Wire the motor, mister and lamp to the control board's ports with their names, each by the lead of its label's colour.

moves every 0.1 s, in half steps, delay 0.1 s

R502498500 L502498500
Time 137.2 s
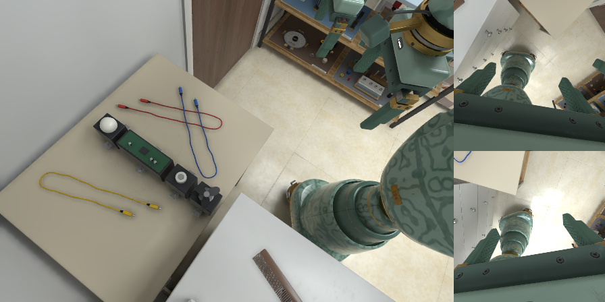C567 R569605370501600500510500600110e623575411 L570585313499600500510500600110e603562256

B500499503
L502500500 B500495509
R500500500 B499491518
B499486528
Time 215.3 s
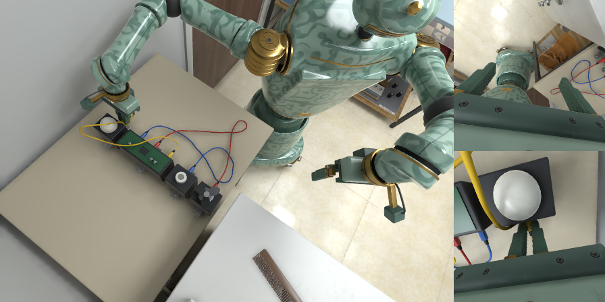C567 R438685347491599487418500557010e474628419 L584636290498599513400498503110e640608321

R502498502
hold
hold
R502498502500500500516
hold
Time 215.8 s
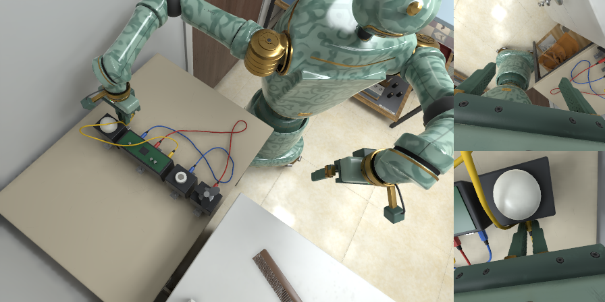C567 R438685347490599487418500557010e475628420 L583636290498599513400498503110e640608321

hold
hold
R503490504
R505472509
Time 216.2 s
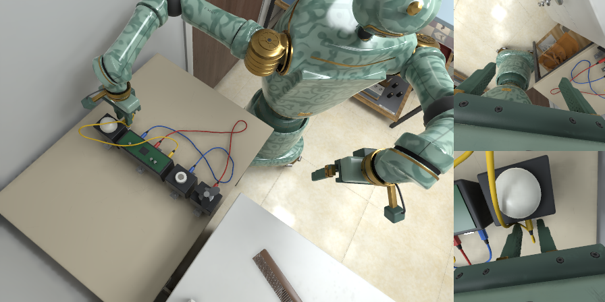C567 R439685347490599487418500557026e475628420 L584636290498599513400498503110e640608321

R514450514
R523426517e515470520
R536414511e517462518
R556412497e516450510
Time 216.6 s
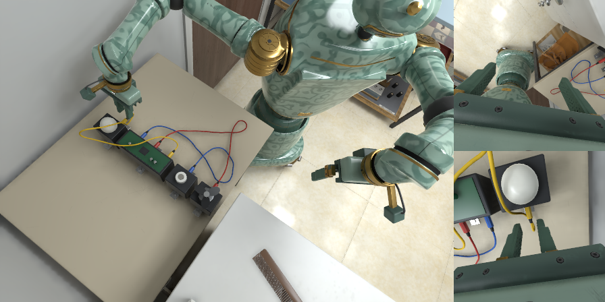C567 R442672350490599486418500557026e478621424 L584636290498599513400498503110e640608321

R567418488e515446504
R564426484
R552442486
R539460490
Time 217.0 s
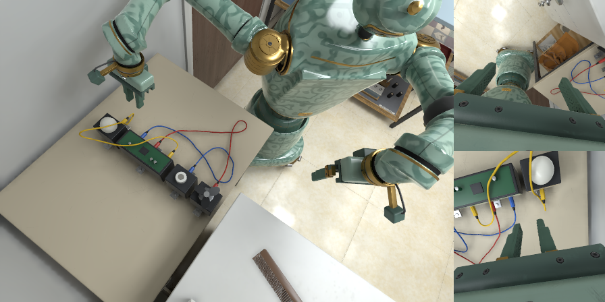C567 R455655348490599487418499557026e481610424 L584636290498599513400498503110e640608321

R521476495498500498500
R510490498
hold
R500500500
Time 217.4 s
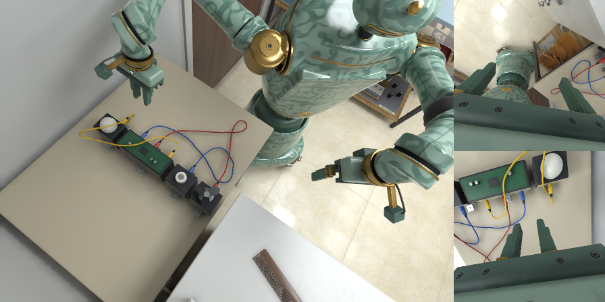C567 R459651347490599486418500557026e482607424 L584636290498599513400498503110e640608321

hold
hold
hold
hold
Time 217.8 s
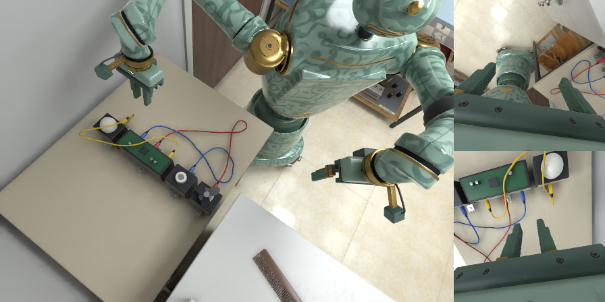C567 R459651347490599486418500557026e482607424 L584636290498599513400498503110e640608321

hold
hold
hold
hold
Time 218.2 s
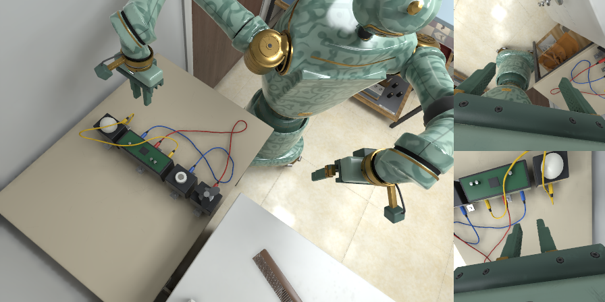C567 R459651347490599486418500557026e482607424 L584636290498599513400498503110e640608321

hold
hold
hold
hold
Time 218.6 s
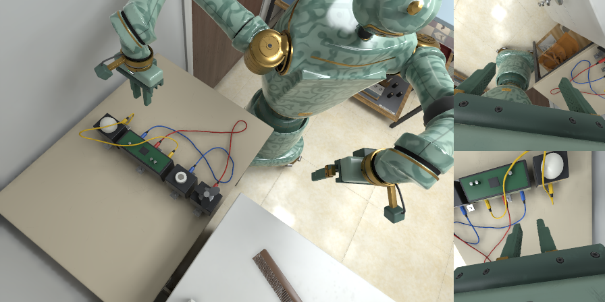C567 R459651347490599486418500557026e482607424 L584636290498599513400498503110e640608321

done
